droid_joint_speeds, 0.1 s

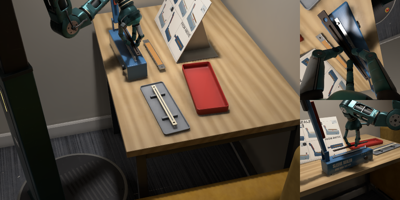R joints -13 1 111 -42 -106 -106, 389 1 124, 0 0 -100, -26 97 0, 31, tips 0 -29 153, 12 7 154, -25 14 153. Torso joints 812. Base. Camera -358 -1425 1056, 39 69 -61, 85 -53 -5

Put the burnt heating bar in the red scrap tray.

[0.71, 0.23, -0.27, 0.14, 0.36, -0.38, 0.89, 0.000, 0.000, 0.000, 0.000, 0.000, 0.000, 0.000, 0.000, 0.000, 0.000, 0.000, 0.000, 0.00]
